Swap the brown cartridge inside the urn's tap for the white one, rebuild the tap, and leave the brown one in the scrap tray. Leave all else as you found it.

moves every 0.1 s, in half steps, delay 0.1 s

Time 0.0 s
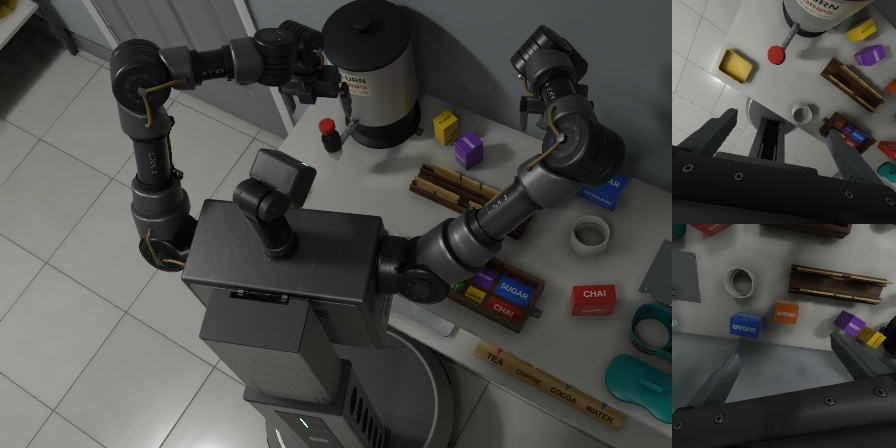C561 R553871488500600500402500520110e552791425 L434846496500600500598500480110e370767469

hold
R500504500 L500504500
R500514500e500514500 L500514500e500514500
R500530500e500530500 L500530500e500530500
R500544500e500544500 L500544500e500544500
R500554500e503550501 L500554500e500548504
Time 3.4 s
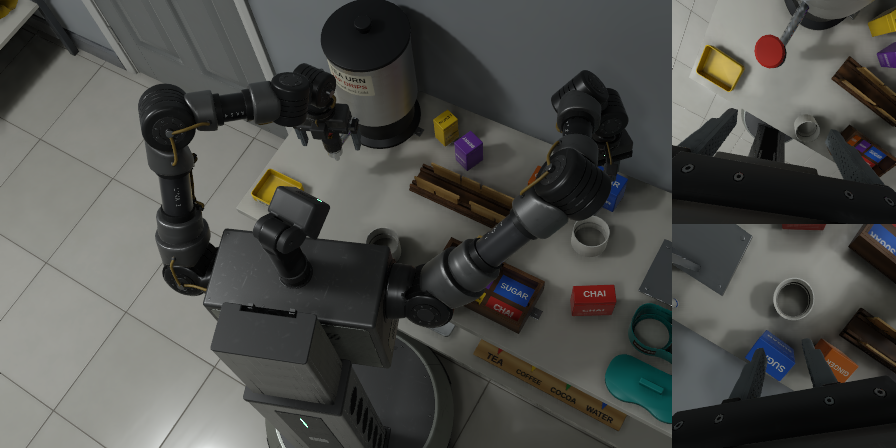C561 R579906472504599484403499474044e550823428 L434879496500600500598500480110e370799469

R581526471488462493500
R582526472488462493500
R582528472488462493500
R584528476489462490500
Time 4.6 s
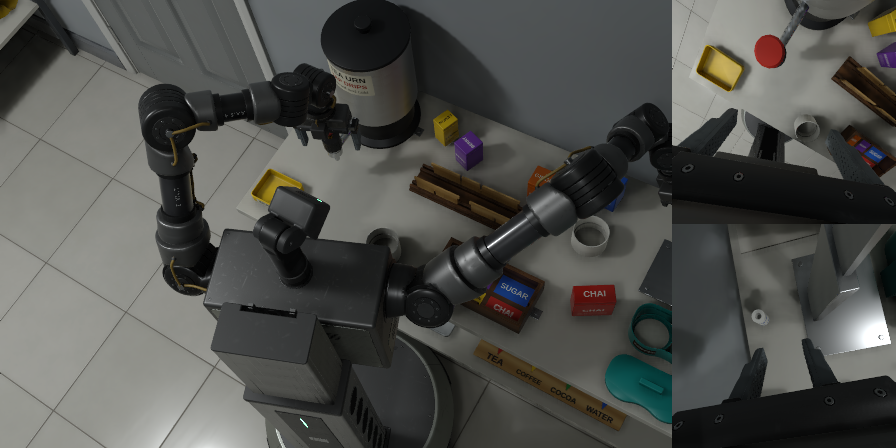C561 R629924459538590478450500414044e559838435 L434879496500600500598500480110e370799469

R577538499496462486500
R562538500497468488500
R538536502498480492500
R517526503502490495500
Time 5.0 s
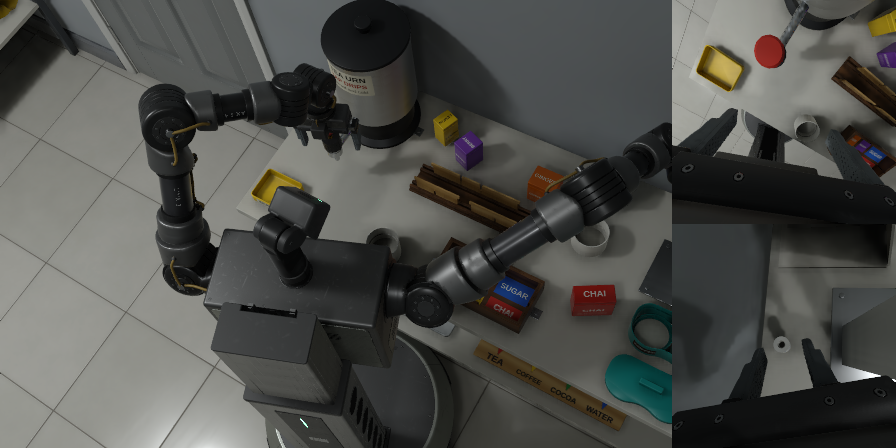C561 R644931458549586485472499404044e564845434 L434879496500600500598500480110e370799469

hold
hold
hold
hold
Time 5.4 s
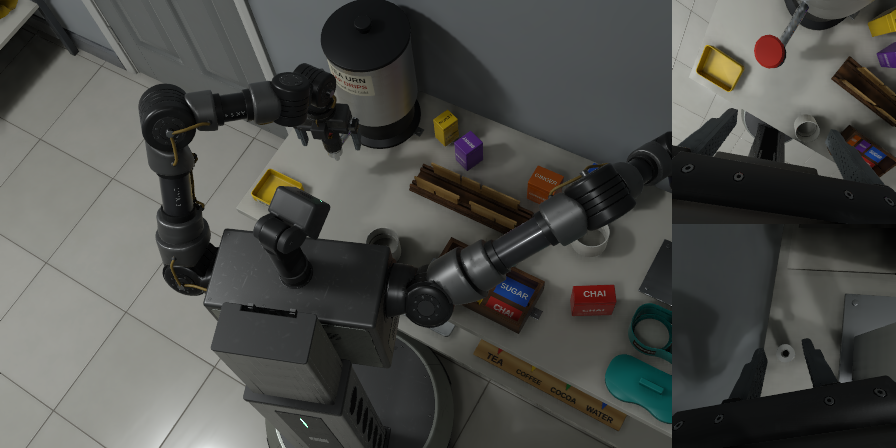C561 R646935458552585488476500403044e565847433 L434879496500600500598500480110e370799469

R503514501
R507526501
R506534499
R503532501
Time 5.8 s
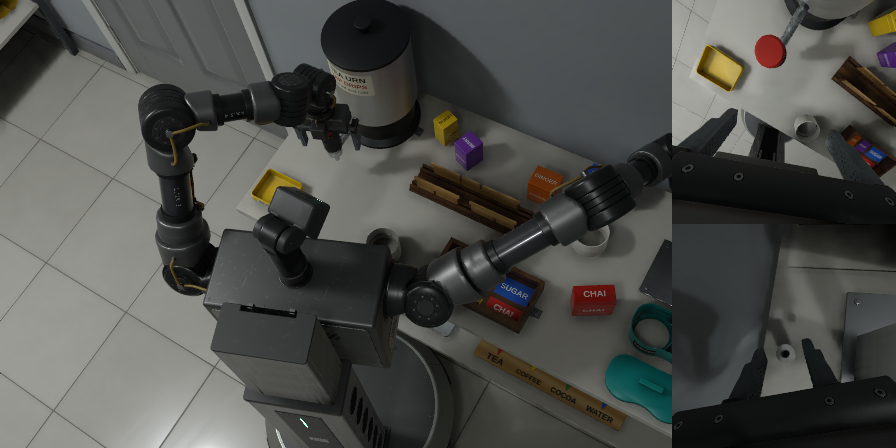C561 R646936458552585488476500403044e566849433 L434879496500600500598500480110e370799469

R498528501
R498520501500498500500
R500512500
hold
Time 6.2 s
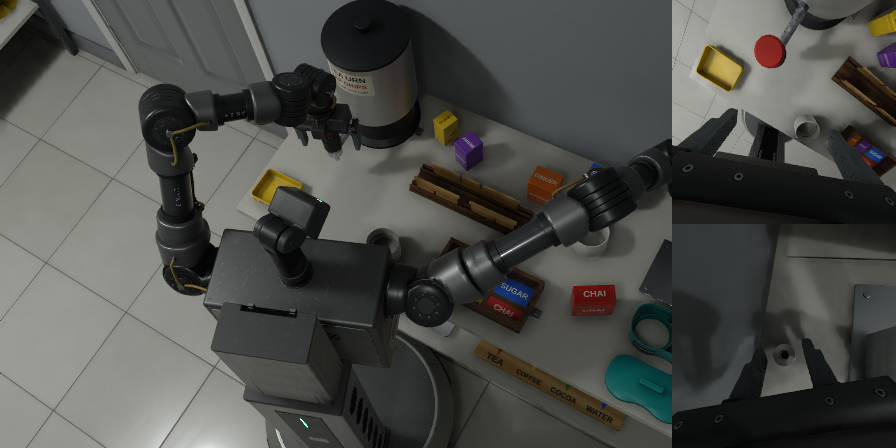C561 R647943459552585488477500403044e567852434 L434879496500600500598500480110e370799469

hold
R499498498500500500460
R499498498500500500460
R500498500500500500460
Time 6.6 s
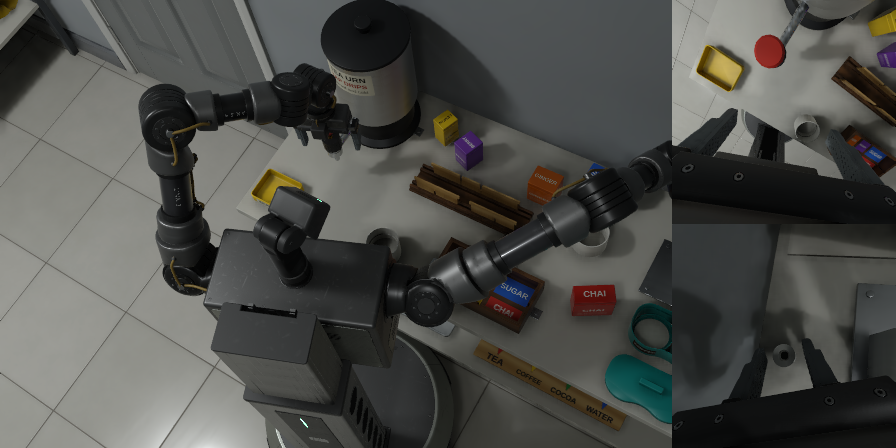C561 R647943459552585488477500403044e567853434 L434879496500600500598500480110e370799469

R498500501500500500468
hold
hold
R500500500
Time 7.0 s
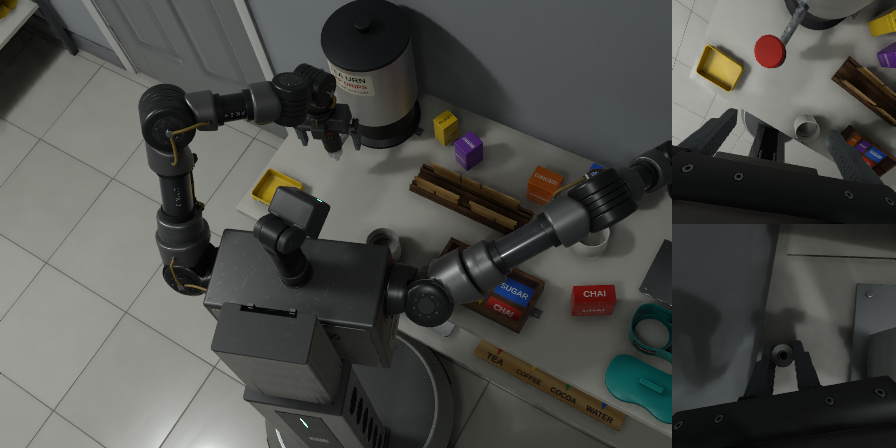C561 R647943459552585488477500403022e567853434 L434879496500600500598500480110e370799469

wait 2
R500480500
R498460501
R488452508500492500500
R476458514500484500500
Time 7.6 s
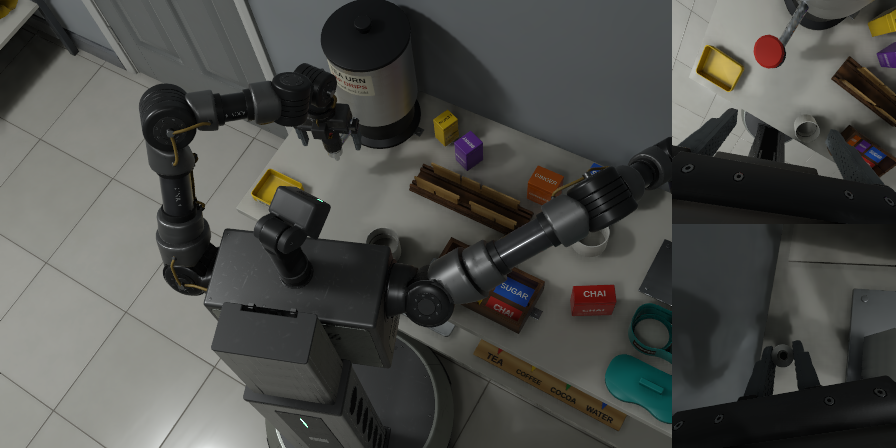C561 R647939459552585488478500403022e566851433 L434879496500600500598500480110e370799469

R457462522500472500500
R444460531500464500500
R435460535500460500500
R433462536500460500500
